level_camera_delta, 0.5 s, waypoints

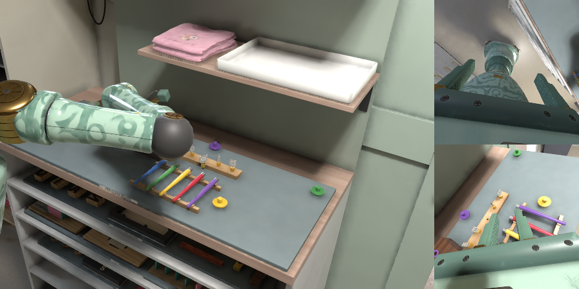R -58 602 1004, 79 60 9, 11 0 -99, 30. L -658 396 1010, 0 100 0, 99 0 13, 110. Base. Camera 1609, 2 52 85, 100 -5 0

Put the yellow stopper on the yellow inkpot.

R590543398498514509500 L500500500 B500500500
